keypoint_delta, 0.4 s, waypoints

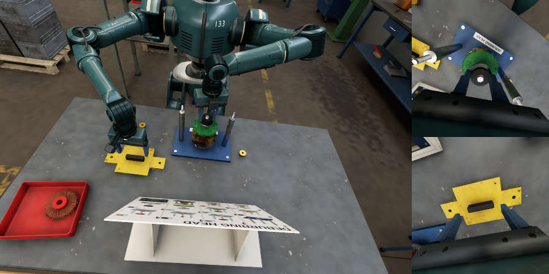R -198 640 417, 0 100 1, -100 0 7, 89. L 68 537 527, 0 100 0, 97 0 24, 41. Base. Camera 713, 9 78 62, 99 -12 0

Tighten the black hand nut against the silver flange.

R500500500 L499500500480499455521500542 B500500500
